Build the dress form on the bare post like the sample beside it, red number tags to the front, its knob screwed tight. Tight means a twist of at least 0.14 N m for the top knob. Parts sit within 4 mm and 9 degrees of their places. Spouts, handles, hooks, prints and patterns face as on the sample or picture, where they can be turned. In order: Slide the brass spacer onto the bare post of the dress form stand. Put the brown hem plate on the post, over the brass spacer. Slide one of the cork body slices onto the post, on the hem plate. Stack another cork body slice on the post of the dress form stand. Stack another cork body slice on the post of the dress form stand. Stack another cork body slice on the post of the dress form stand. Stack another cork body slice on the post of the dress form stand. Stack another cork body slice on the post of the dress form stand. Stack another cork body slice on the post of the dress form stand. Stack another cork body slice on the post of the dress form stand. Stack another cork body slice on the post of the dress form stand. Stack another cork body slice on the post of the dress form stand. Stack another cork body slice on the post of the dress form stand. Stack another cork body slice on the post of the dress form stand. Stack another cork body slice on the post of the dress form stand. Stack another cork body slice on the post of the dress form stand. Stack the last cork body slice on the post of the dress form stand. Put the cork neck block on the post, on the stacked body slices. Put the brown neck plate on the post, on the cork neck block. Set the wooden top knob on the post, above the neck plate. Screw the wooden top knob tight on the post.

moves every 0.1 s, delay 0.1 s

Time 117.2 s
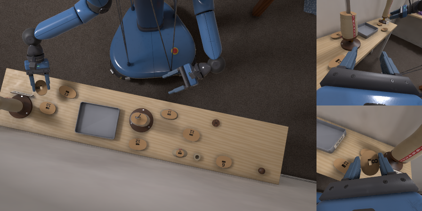C585 R372818292498554416408465480050e445770374 L511815297411531467465500594065e544769389

B505543455
B506547449
B507551445
B507555442
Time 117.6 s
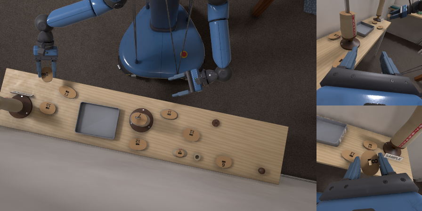C585 R378818308486554417407465493050e461770379 L516815294407531479478500598065e561769381

B508558439
B509560436
B509562434
B509563433
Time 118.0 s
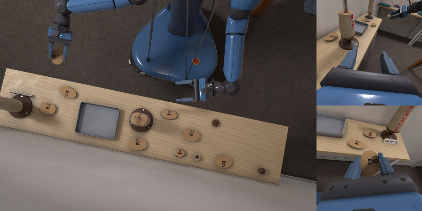C585 R389818329471554421407465510050e484770382 L523815289405531497497500600065e583769366

B509564432
B509563433
B509562434
B509561435
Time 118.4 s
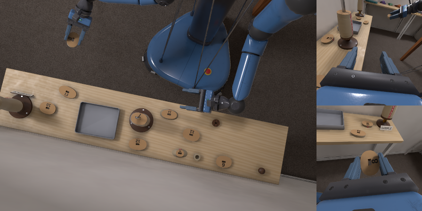C585 R403818346457554428410465527050e510770381 L528815283406531514515500599065e603770345

B508558438
B507555442
B507552446
B506547450
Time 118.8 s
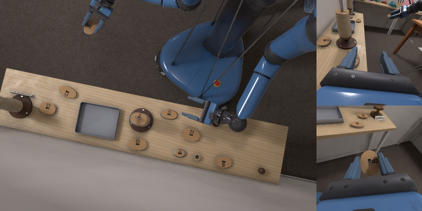C585 R424818363443554439418465546050e533770376 L532815274411531534536500593065e617770322

B505542454
B504537460
B504532466
B503526473
